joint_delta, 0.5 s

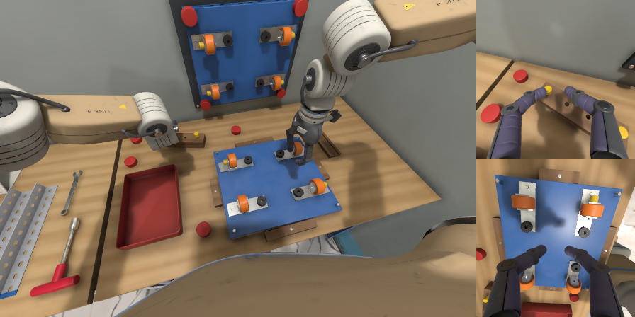R joints 116 36 -115 119 -72 13 -11, 348 -256 145, 0 0 -100, -100 -4 0, 29, tips 0 -23 146, 0 23 147. L joints 93 -3 -123 69 -60 -41 -86, 608 145 99, 77 22 -60, 30 -95 4, 29, tips 0 23 146, 0 -22 147. Torso joints 514. Base. Camera 92 -19 553, 56 -14 -81, -25 -97 0

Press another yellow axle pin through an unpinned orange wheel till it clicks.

R500501500500500500500499t500500500i500500500 L482502460449558507444499t500500500i500500500 B500500500
